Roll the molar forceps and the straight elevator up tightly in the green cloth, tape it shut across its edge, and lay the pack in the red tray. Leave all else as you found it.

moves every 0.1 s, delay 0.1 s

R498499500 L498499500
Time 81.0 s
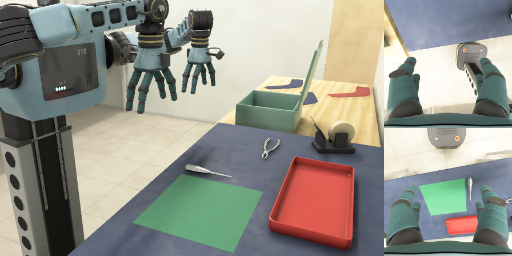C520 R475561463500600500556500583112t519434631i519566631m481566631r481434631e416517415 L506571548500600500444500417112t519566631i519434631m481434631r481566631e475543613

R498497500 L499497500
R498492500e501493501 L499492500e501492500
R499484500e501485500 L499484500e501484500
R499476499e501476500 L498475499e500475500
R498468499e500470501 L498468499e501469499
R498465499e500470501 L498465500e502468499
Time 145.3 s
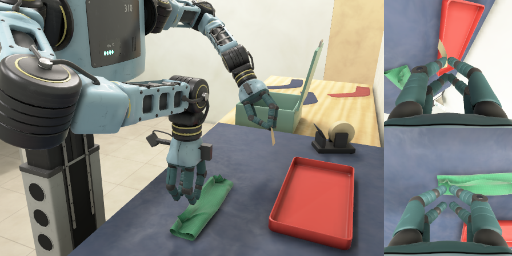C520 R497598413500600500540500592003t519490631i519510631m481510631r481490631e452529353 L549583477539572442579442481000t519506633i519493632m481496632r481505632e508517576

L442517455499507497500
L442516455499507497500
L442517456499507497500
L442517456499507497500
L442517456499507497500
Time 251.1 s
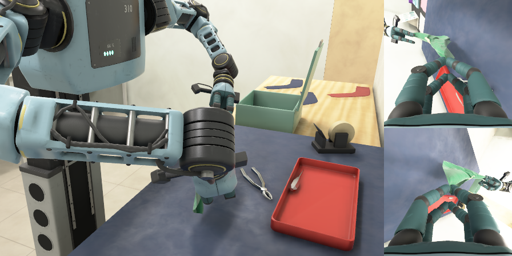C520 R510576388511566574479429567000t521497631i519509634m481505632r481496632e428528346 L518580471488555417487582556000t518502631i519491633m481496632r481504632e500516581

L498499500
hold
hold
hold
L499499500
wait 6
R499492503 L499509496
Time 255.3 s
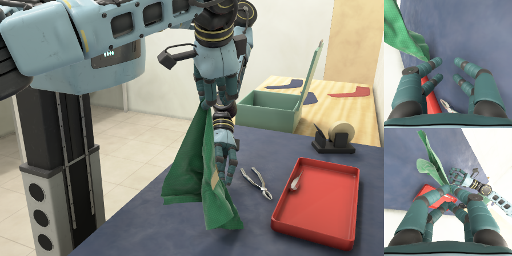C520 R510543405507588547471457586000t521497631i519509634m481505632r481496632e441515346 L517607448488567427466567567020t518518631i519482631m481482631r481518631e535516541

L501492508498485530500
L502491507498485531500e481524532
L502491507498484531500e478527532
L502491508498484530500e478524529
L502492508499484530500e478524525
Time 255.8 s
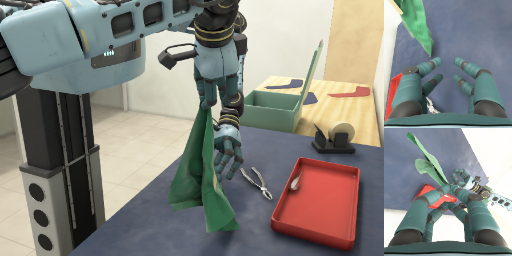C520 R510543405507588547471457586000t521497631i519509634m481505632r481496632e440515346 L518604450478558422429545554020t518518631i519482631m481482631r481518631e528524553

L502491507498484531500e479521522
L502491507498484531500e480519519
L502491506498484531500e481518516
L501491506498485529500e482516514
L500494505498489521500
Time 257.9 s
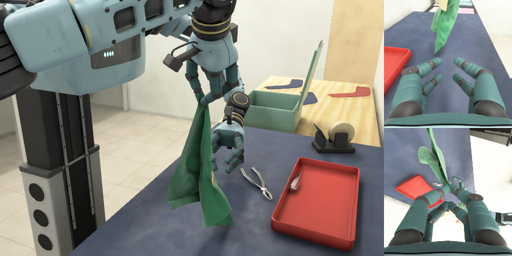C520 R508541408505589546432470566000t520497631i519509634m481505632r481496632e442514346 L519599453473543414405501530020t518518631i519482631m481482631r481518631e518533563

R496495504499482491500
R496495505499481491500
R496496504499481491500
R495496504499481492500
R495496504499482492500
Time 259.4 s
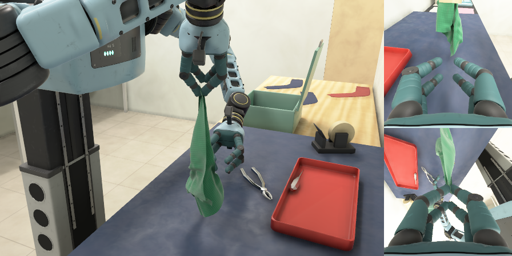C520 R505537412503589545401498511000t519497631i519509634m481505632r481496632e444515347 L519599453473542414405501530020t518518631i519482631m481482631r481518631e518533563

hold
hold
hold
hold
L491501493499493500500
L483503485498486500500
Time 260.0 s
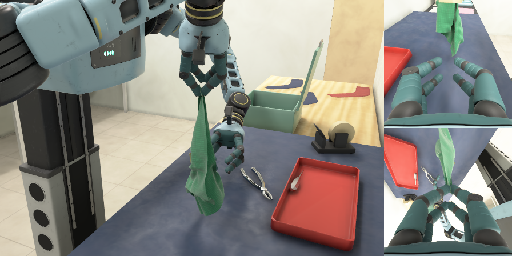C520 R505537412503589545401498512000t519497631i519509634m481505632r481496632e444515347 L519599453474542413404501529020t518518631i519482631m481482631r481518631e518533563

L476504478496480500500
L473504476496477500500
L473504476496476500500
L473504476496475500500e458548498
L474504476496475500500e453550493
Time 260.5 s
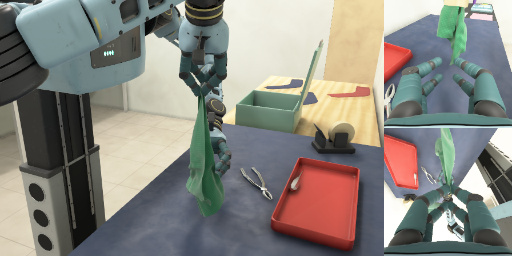C520 R505536412503589545401498512000t519497631i519509634m481505632r481496632e444515347 L509601443500538408400501500020t518518631i519482631m481482631r481518631e507547563

L475503475496474499500
L476503476496475500500
L477503478496477500500
L484501485497483500500
L490500492
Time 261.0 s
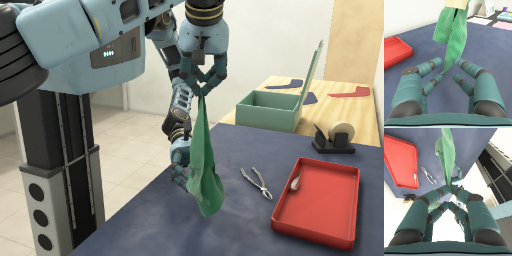C520 R505537412503589545401498512000t519497631i519509634m481505632r481496632e444515347 L501603434529533410405500469020t518518631i519482631m481482631r481518631e488565557

hold
hold
hold
hold
L499500500
R501499499500502500500 L502495502500503500500
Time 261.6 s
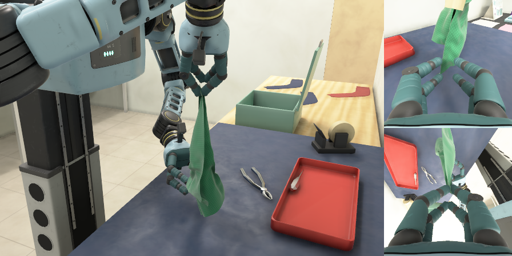C520 R505537412503589545401498512000t519497631i519509634m481505632r481496632e444515347 L500603433533533411406500465020t518518631i519482631m481482631r481518631e485566556

R505499497500507500500 L509486504500509500500
R509500496500511500500 L515476506501514500500
R512500495500514500500 L519469506501518500500
R512500495500514500500 L520466504500517500500e559457506
R512499494500514500500 L519464500499514500500e555457501
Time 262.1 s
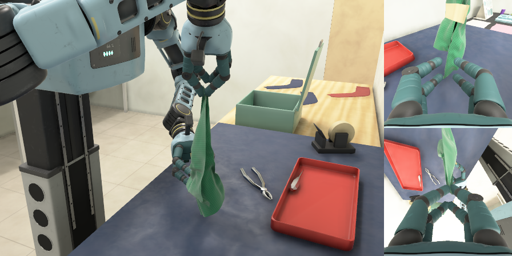C520 R508537410508589544403497523000t519497631i519509634m481505632r481496632e444515347 L504595435519533408402501480020t518518631i519482631m481482631r481518631e502556559

R511499494500515499500 L518463496499511500500e549458496
R511499494500515499500 L516462493499509500500e544459492
R511499494499515499500 L516462491499508500500e539460490
R511500494500515500500 L515462490499508500500e535459489
R511500494500515500500 L515464490499507500500e530461489
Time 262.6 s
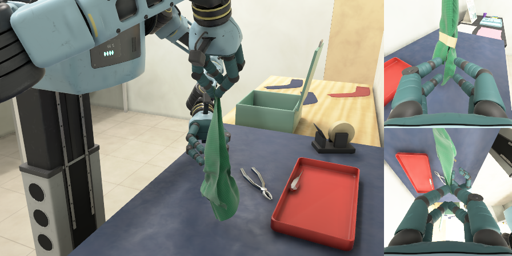C520 R514536407517589542409498542000t519498631i519509634m481505632r481496632e443514347 L511581432505532405400500494020t518518631i519482631m481482631r481518631e519540557

R511500494500514500500 L514466491499507500500e526461489
R509499495500512500500 L511473493499505500500e519469491
R505499497 L507482496
R502499499
L500497500500501500500
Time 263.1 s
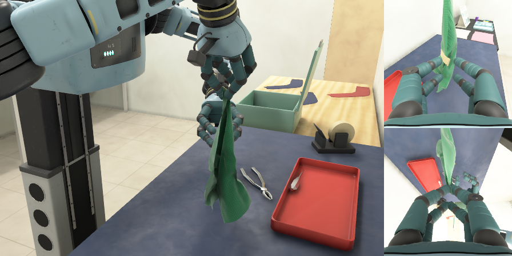C520 R518537405523589539417497556000t520498631i519509634m481505632r481496632e443514347 L516570429498531405400500502020t518518631i519482631m481482631r481518631e526529554

hold
hold
hold
hold
hold
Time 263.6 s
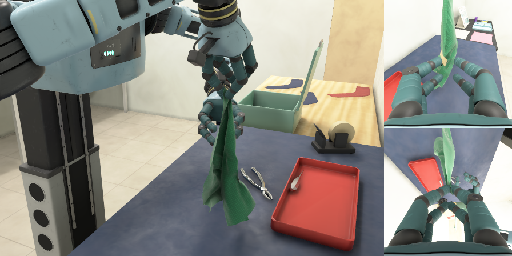C520 R518537405524589538418497557000t520498631i519509634m481505632r481496632e443514347 L516569429498531405400500502020t518518631i519482631m481482631r481518631e526529554

hold
hold
hold
hold
hold
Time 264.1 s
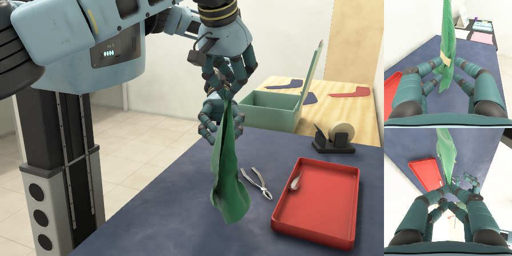C520 R518537405524589538418497557000t520498631i519509634m481505632r481496632e443514347 L516569429498531405400500502020t518518631i519482631m481482631r481518631e526529554

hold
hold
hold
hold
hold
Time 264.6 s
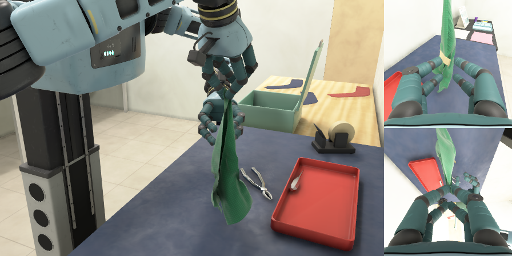C520 R518537405524589538418497557000t520498631i519509634m481505632r481496632e443514347 L516569429498531405400500502020t518518631i519482631m481482631r481518631e526529554

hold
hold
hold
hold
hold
R497491500501498499500 L501498503494503492500
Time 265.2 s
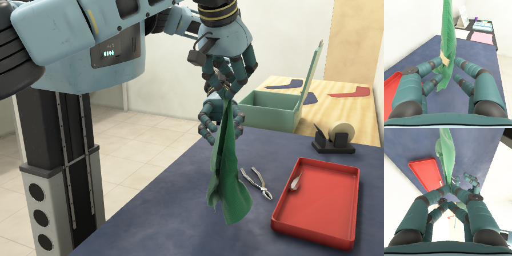C520 R518537405524589538418497557000t520498631i519509634m481505632r481496632e443514347 L516569429498531405400500502020t518518631i519482631m481482631r481518631e526529554

R495483500502496499500 L502498506488506484500
R493476500502495498500 L503499509485508477500
R492474501503494498500 L504500511484509475500e448558520
R492473500503493498500 L506501512484508474500e440561514
R492472500504493498500 L507503513484508474500e438559507
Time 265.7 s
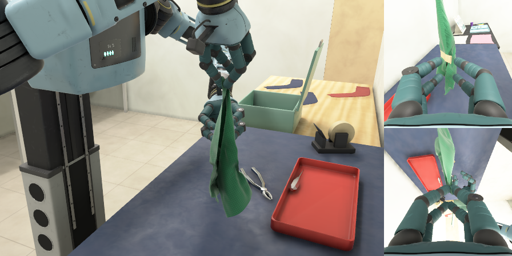C520 R516529405523588542415498552000t520498631i519509634m481505632r481496632e443512347 L517568431494515401403524510020t518518631i519482631m481482631r481518631e512545560

R492472499504493498500 L508503512483507473500e444551498
R492472500504493498500 L508501511482507473500
R492471500503493498500 L506499508481507473500
R492471500503493498500 L505498505481506474500
R492471500503493498500e502490501 L504497501479503476500
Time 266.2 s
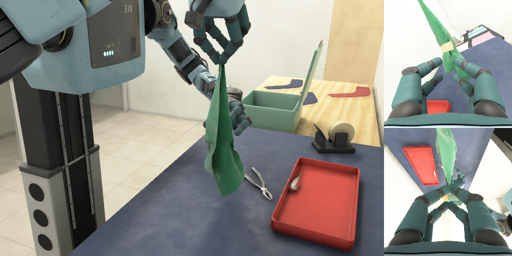C520 R513518405521585549410498543000t519498631i519509634m481505632r481496632e444509347 L520568435485496401420559510020t518518631i519482631m481482631r481518631e494562557

R492471500504493498500 L503495497476498479500
R492471500504493498500 L501494492474495481500
R492471500504493498500 L500494489473493482500e472527457
R492471500504493498500 L499493486472493482500e478523452
R492472500503492498500 L500492485472493482500
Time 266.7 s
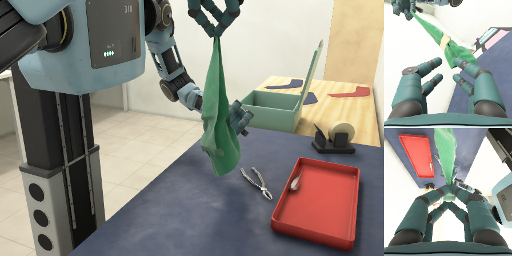C520 R510506405519582555406498534000t520498631i519509634m481505632r481496632e445505348 L521566433483468407441579484020t518518631i519482631m481482631r481518631e483574542

R492472500503493498500 L500492484472493482500
R492472500503493497500 L500492484472493483500
R492472500504493498500 L499492484473493483500
R493473500504493498500 L499492484473493483500e503502442
R494480501 L499493488480495487500e503500454
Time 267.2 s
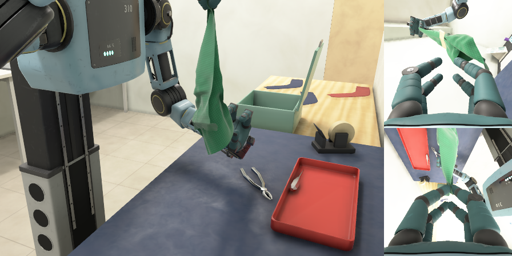C520 R508495404515578560403500525000t520498631i519509635m481505632r481496632e447502349 L521562426479439423463577448020t518518631i519482631m481482631r481518631e481578520

L499495493488497492500
hold
hold
hold
hold
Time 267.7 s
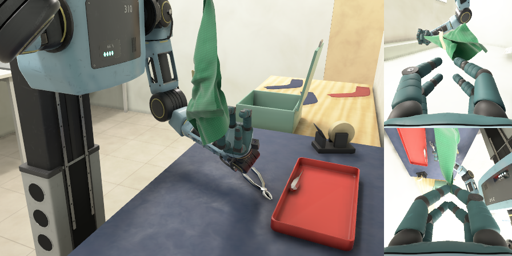C520 R507491404514577562402500521000t520498631i519509635m481505632r481496632e448501349 L521560424476431432472572436020t518518631i519482631m481482631r481518631e481578513

hold
hold
L500500501
L501500502
hold
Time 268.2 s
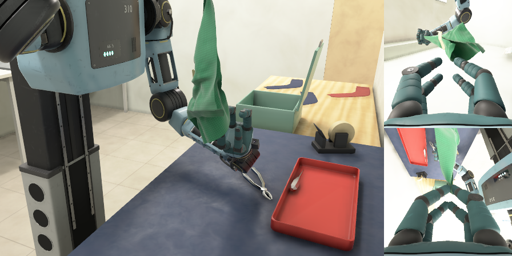C520 R507491404514577562402500521000t520498631i519509635m481505632r481496632e448501349 L521560424476431432472572437020t518518631i519482631m481482631r481518631e481578513

L500500502
hold
L499500501
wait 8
L498497497t500497499i500503499m500504499r500496499
L497494492t500490496i500513495m500515494r500485494
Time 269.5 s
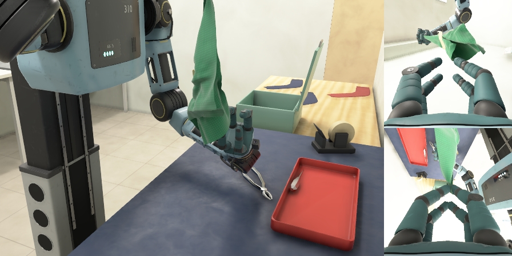C520 R507491404514577562402500521000t520498631i519509635m481505632r481496632e448501349 L521561424476431432472572437019t518518631i519482631m481483631r481517631e481578513

L497491489t500496499i500506499m500507498r500493498
L497490487t500491497i500515495m500515494r500485494
L497490487t500504502i500495503m500493503r500507503
L497491488
L497494492
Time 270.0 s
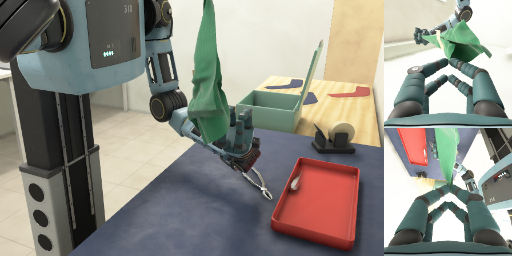C520 R507491404514577562402500521000t520498631i519509635m481505632r481496632e448501349 L520557419476431432472572436008t518513630i519489630m481489630r481511630e481578510

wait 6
L499499502
hold
hold
hold
hold
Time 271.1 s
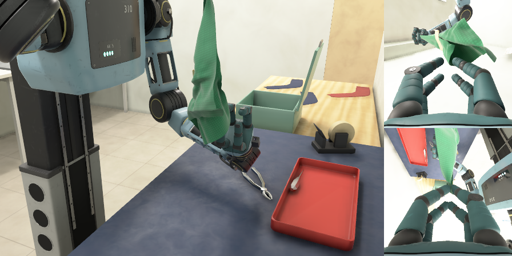C520 R507491404514577562402500521000t520498631i519509635m481505632r481496632e448501349 L520556417476431432472572437014t518515631i519485631m481485631r481515631e481578509

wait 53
L497496495
L495493489
R499499502 L492491484
L492491483
L492490485
L493488488
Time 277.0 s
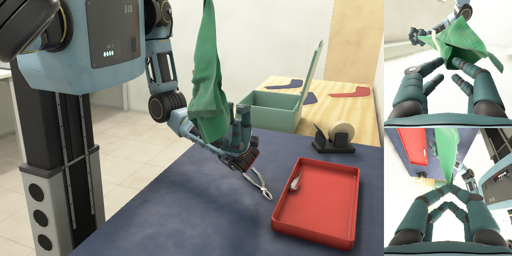C520 R507491404514577562402500521000t520498631i519509635m481505632r481496632e448501349 L518554412476431432472572436014t518515631i519485631m481485631r481515631e480577505

L495487492
L496486496
hold
hold
hold
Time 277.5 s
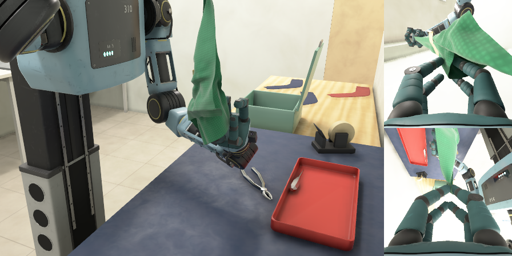C520 R507491404514577562402500521000t520498631i519509635m481505632r481496632e448501349 L516549409476431432472572437014t518515631i519485631m481485631r481515631e480577504

hold
L499498501
L499497501t500496500i500505500m500505500r500495500
L499497501
Lt500496500i500505500m500505500r500495500
Lt500496500i500505500m500505500r500495500
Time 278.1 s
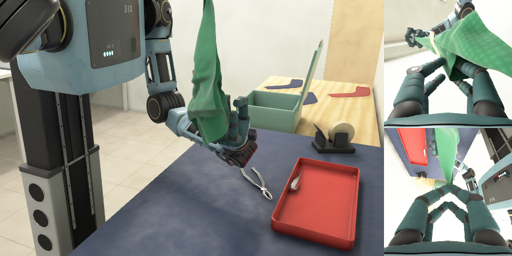C520 R507491404514577562402500521000t520498631i519509635m481505632r481496632e448501349 L516549409476431432472572437006t518512631i519489631m481489631r481511631e480577504

Lt500496500i500505500m500505500r500495500
Lt500496500i500505500m500505500r500495500
Lt500496500i500506500m500505500r500495500
Lt500495500i500506500m500505500r500494500
Li500507499m500506499r500493499
Lt500497498i500505497m500504498r500496498
Lt500484492i500525486m500523487r500477487
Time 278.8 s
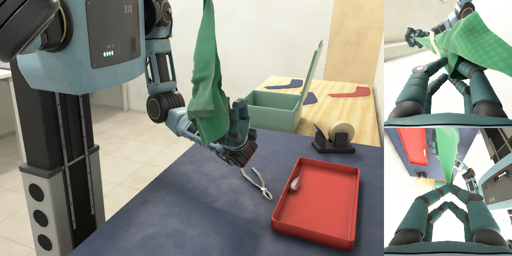C520 R507491404514577562402500521000t520498631i519509635m481505632r481496632e448501349 L516549409476431432472572437000t518508632i519494632m481495632r481505632e480577504

Lt500472483i500540470m500538471r500462471
Lt500465475i500547456m500545457r500455457
hold
Lm500544458
hold
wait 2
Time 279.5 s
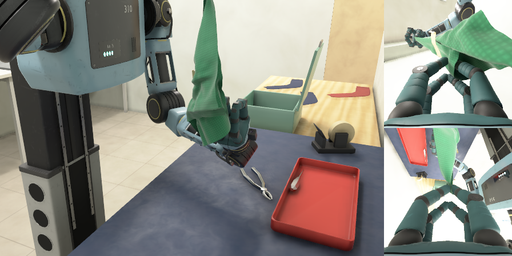C520 R507491404514577562402500521000t520498631i519509635m481505632r481496632e448501349 L516549409476431432472572437000t518508632i519494632m481495632r481504632e480577504

hold
hold
hold
hold
hold
R497503500501502499500 L501498507506502502500e504501514
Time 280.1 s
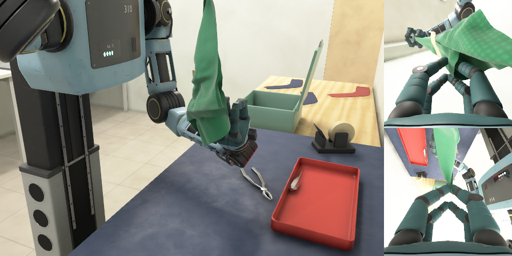C520 R507491404514577562402500521000t520498631i519509635m481505632r481496632e448501349 L516549409476431432472572437000t518508632i519494632m481495632r481504632e480577504

R495507498502504499500 L501498512512504504500e506503526
R493510496503506499500 L502498517516506505500
R491511495503507499500 L501497518517507506500
R491512494503507499500 L502497519518507507500
R491513493503507499500 L502497518518507507500
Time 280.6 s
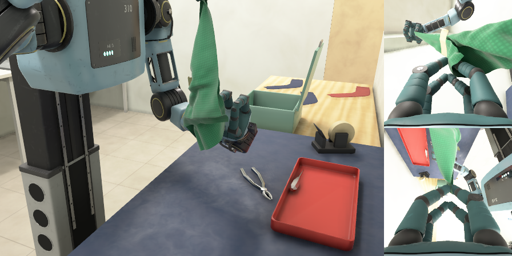C520 R504495402520575563404501529000t520498630i519509635m481505632r481496632e441505346 L517548414475444421463581454000t518508632i519494632m481495632r481504632e482578517

R491513494504507499500 L502498518518508507500
R491514495504507500500 L502498518518508506500
R491514496503507500500 L502497518518508506500
R491514497503506500500 L503497518518507506500
R492514498 L503497518518507506500
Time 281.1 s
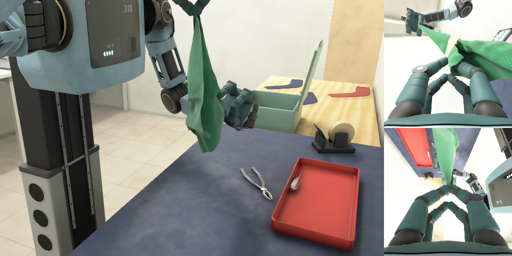C520 R501501400527571565408500538000t520498630i519509635m481505632r481496632e431509344 L518548420470464412452586481000t518508632i519494632m481495632r481504632e490575531

R492515499502502500500 L502497518518507506500e529480532
R493515500502500500500 L502497517518508506500
R494516501 L501498517518507507500
R494516502501499501500 L501498517518507507500
R494516502501499501500e487501499 L500498517518505507500
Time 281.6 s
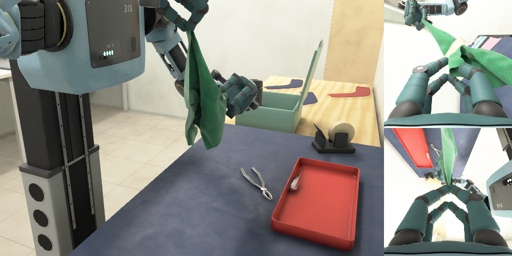C520 R499507399527570566408499539000t520498630i519509635m481505632r481496632e424512343 L519548427463484408444582508000t518508632i519494632m481495632r481504632e501566543

R494515503501499501500 L499498517518503508500
R494515503 L497498517518500509500
R494515503501499501500 L496498517518499510500
R494516502 L496498516518498510500
R494516502501499501500 L496498516518498510500
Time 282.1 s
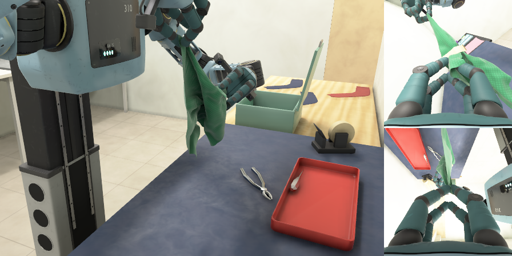C520 R497513400526569568408497538000t520498630i519509635m481505632r481496632e419512343 L518547433463503407434570528000t517508632i519495632m481495632r481504632e508556554

R494516502501499500500 L496499516518497510500
R494516502501499500500 L496498516518497510500
R494516502501499500500 L496499516518497509500t502467476
R494516501502499501500 L495499514519497510500
R494516501 L495498514518497510500
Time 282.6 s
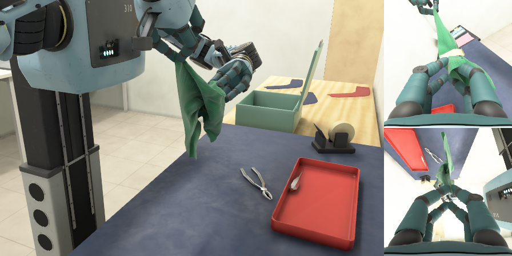C520 R495520401524568569407496537000t520498630i519509635m481505632r481496632e414513343 L517547439465521409425552541000t517506631i519494633m481495632r481504632e512544562

R494516502 L495498515518497510500
R493516503501499500500 L495498516518497510500
R493515503501499500500 L495499517518497510500
R494515502501499501500 L495499516519497510500
R494516502501499501500 L495498515519498510500
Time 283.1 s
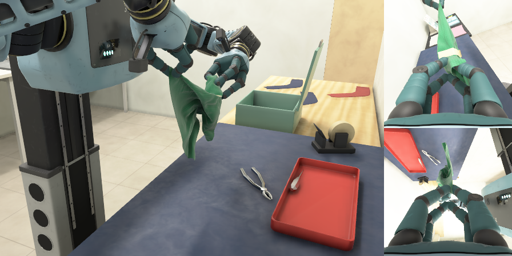C520 R493527402523567571407495535000t520498631i519509635m481505632r481496632e410513344 L515547446465539415417529548000t517506631i519494633m481495632r481504632e514534566

R495516502 L496499515519498510500
R494516502501499500500 L496499515518497510500
R494516502501499500500 L496499515518497509500
R494515502501499501500 L495498515518497509500
R494513502501499501500 L495498514517498509500
